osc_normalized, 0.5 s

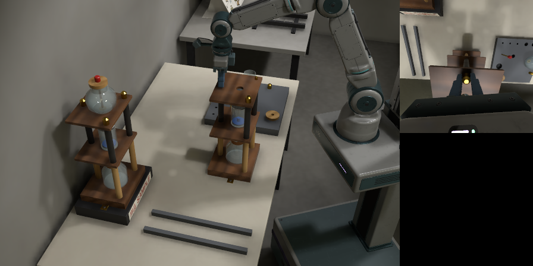R 520 -192 343, 0 0 -100, -38 -92 0, 19. Base. Camera 944 1205 1325, -18 -75 -64, -97 25 -2

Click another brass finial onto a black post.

[0.000, 0.000, 0.005, 0.000, 0.000, 0.000, 0.42, 0.000, 0.000, 0.000]
